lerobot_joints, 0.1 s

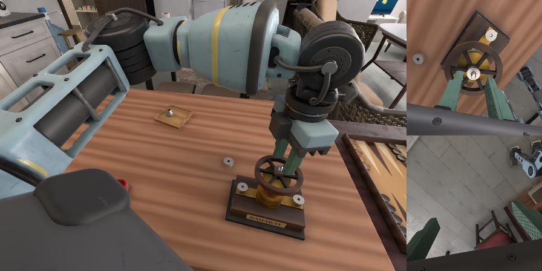R joints 137 34 56 132 63 97 8, 14 -527 1052, 0 0 -100, 0 100 0, 110. L joints 131 27 -91 100 -79 93 31, 488 92 993, 0 -1 -100, -67 -74 0, 34. Torso joints 384. Base. Head 40 42. Camera 187 53 1293, 57 47 -67, 64 -77 0
{"right_j1.pos": 136.6, "right_j2.pos": 34.3, "right_j3.pos": 56.0, "right_j4.pos": 132.2, "right_j5.pos": 63.2, "right_j6.pos": 96.6, "right_j7.pos": 7.5, "right_grip.pos": 100, "left_j1.pos": 130.8, "left_j2.pos": 27.3, "left_j3.pos": -90.6, "left_j4.pos": 100.3, "left_j5.pos": -78.6, "left_j6.pos": 92.6, "left_j7.pos": 31.3, "left_grip.pos": 31, "t1.pos": 383.8, "forward.pos": 0.0, "left.pos": 0.0, "turn_left.pos": 0.0, "pan.pos": 39.7, "tilt.pos": 42.0}

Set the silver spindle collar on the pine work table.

{"right_j1.pos": 136.6, "right_j2.pos": 34.3, "right_j3.pos": 56.0, "right_j4.pos": 132.2, "right_j5.pos": 63.2, "right_j6.pos": 96.6, "right_j7.pos": 7.5, "right_grip.pos": 100, "left_j1.pos": 129.7, "left_j2.pos": 27.5, "left_j3.pos": -91.2, "left_j4.pos": 100.7, "left_j5.pos": -79.7, "left_j6.pos": 91.6, "left_j7.pos": 31.4, "left_grip.pos": 31, "t1.pos": 383.8, "forward.pos": 0.0, "left.pos": 0.0, "turn_left.pos": 0.0, "pan.pos": 39.6, "tilt.pos": 42.0}
